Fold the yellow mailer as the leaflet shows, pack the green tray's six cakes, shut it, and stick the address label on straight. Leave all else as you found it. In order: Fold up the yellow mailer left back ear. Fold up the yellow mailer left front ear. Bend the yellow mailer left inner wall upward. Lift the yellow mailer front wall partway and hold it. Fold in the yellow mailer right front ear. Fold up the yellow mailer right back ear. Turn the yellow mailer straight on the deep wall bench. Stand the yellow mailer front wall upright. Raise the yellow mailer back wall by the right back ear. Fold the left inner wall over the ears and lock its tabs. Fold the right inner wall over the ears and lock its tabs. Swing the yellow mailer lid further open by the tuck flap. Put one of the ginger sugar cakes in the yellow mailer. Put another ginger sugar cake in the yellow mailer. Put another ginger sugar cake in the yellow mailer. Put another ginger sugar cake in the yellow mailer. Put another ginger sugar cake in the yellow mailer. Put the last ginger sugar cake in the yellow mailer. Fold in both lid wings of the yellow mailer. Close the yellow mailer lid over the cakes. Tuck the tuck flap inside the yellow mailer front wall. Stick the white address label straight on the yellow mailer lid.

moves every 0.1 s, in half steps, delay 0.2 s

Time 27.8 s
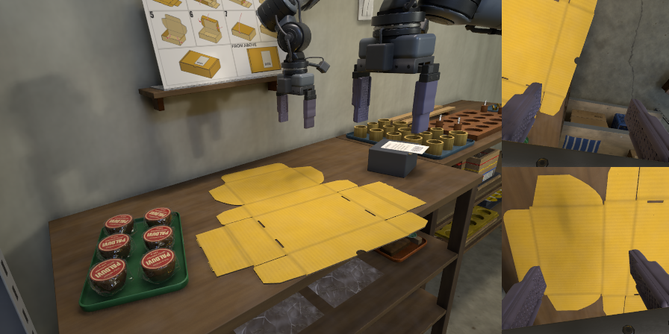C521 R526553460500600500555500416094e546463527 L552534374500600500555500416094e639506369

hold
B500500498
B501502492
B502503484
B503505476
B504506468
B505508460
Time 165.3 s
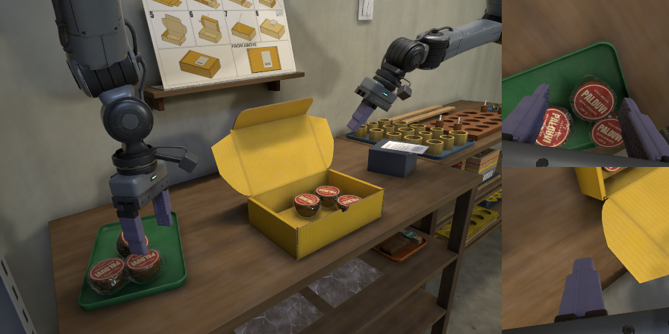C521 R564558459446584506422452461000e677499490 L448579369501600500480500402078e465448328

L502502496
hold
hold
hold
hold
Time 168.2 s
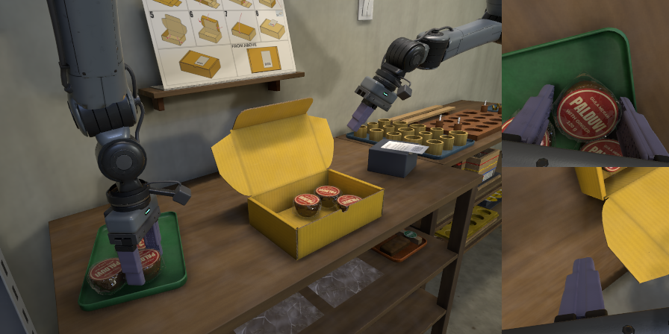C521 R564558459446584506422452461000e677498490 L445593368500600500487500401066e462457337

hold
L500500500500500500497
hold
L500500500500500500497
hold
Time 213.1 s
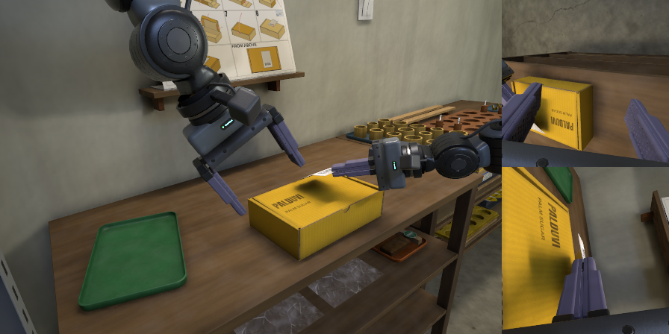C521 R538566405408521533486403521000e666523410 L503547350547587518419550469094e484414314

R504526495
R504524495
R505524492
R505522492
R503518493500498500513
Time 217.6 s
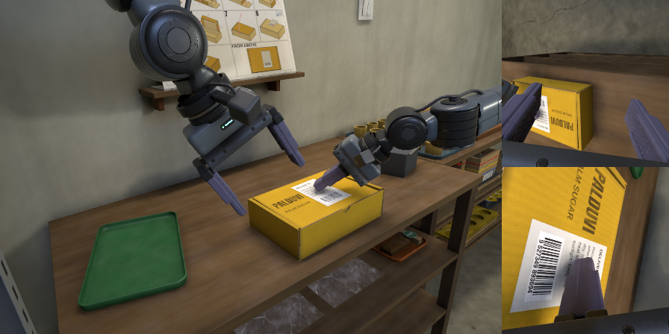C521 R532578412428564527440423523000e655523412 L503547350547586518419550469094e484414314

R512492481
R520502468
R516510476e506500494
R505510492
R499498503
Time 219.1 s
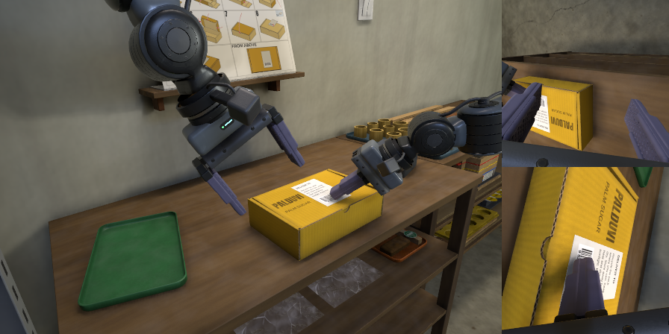C521 R538578402428564527440423523000e660523407 L503547350547587518419550469094e484414314

hold
R506468491e504500502
R514436477500500500540e511500495
R530424453500500500540e518498477
R543424433500500500540e522494460
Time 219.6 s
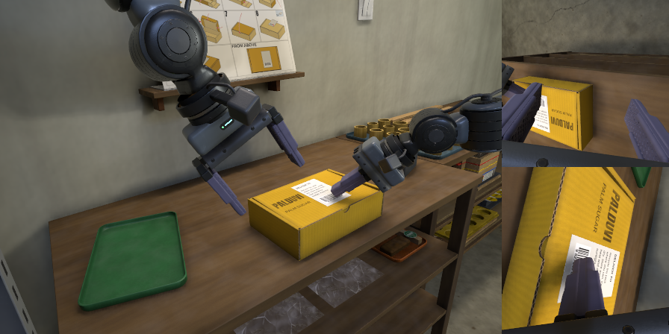C521 R539575401428564527440423523000e661523408 L502547350547587518419550469094e484414314

R549424424502500499540e522490448
R548430430502500499540e518490446
R529456456500500500540
R509486485500502500540
R498500501500502500540
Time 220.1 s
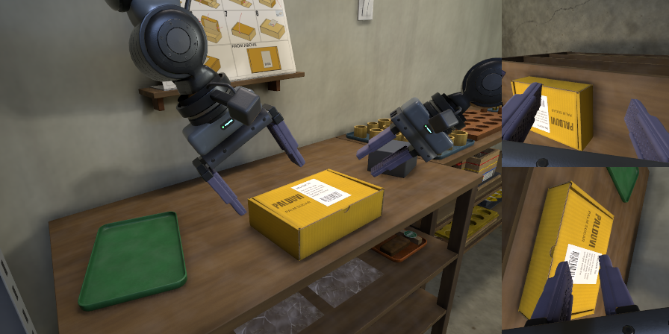C521 R549556387428564527440423523032e666521398 L503547350547586518419550469094e484414314

R498500501500500500500
hold
hold
hold
hold
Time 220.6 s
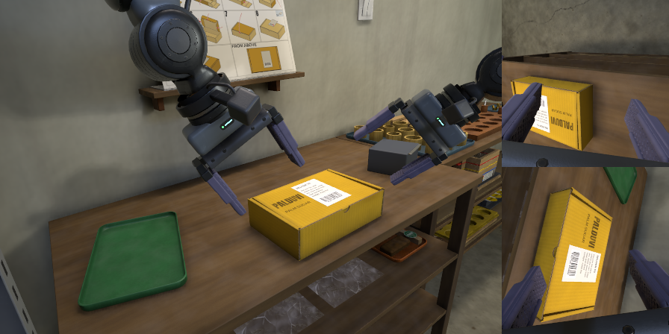C521 R551552383428564527440423523093e667521396 L503547350547587518419550469094e484414314

hold
hold
hold
hold
hold
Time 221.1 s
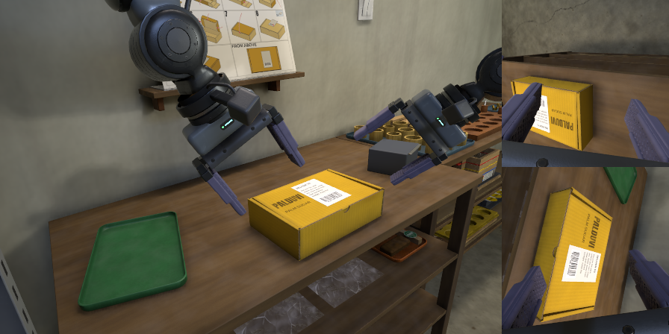C521 R551552383428564527440423523093e667521396 L503547350547587518419550469094e484414314

hold
hold
hold
hold
hold
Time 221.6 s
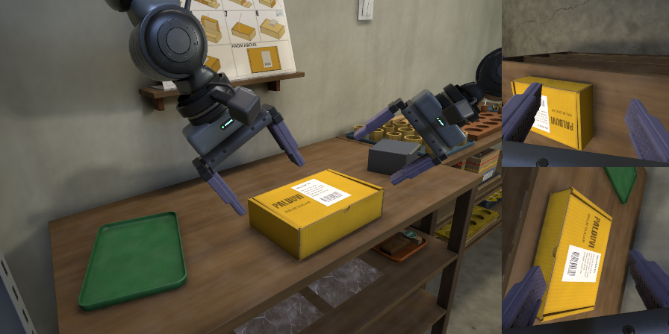C521 R551552383428564527440423523093e667521396 L503547350547587518419550469094e484414314

done
